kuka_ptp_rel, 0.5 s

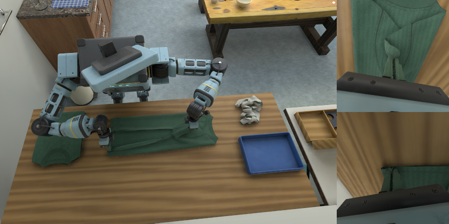R joints 99 33 -85 127 50 -96 1, 439 -99 27, 38 0 -93, -93 0 -38, 4. L joints 125 90 -100 129 87 -86 -51, 356 411 71, 0 0 -100, 100 -1 0, 4. Torso joints 371. Base. Camera 858 216 1172, -49 5 -87, 9 100 1

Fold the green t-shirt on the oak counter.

R: GRIP(0.0)
L: PTP_REL {A1 10.52, A2 -6.69, A3 0.03, A4 -7.86, A5 7.58, A6 -7.55, A7 -1.18}
L: GRIP(0.0)
